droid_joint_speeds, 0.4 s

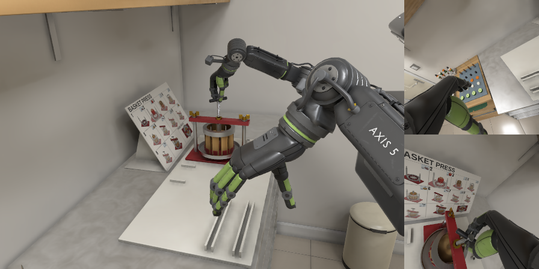R joints 95 69 -70 86 54 -100 63, 505 -526 270, 1 0 -100, 55 -83 0, 11, tips 15 33 124, 24 59 125, 6 59 125, -10 42 56, -22 42 51. L joints 112 65 -73 124 87 -96 58, 405 247 318, 0 -1 -100, -100 -1 0, 96, tips 15 12 123, 21 -106 124, 4 -106 125, -13 -107 122, -28 -104 102. Torso joints 427. Base. Camera 436 693 626, 10 -92 -39, -99 -10 -4

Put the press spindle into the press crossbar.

[-0.06, 0.03, -0.01, 0.04, 0.00, 0.05, 0.04, 1.00, 0.000, 0.000, 0.000, 0.000, 0.000, 0.000, 0.000, 0.000, 0.000, 0.000, 0.000, 0.000, 0.000, 0.000, 0.000, 0.00, 0.00, 0.00, 0.00, 0.00, 0.00, 0.00, 0.00, 0.000, 0.000, 0.000, 0.000, 0.000, 0.000, 0.000, 0.000, 0.000, 0.000, 0.000, 0.000, 0.000, 0.000, 0.000, 0.000, 0.000, 0.000, 0.000]
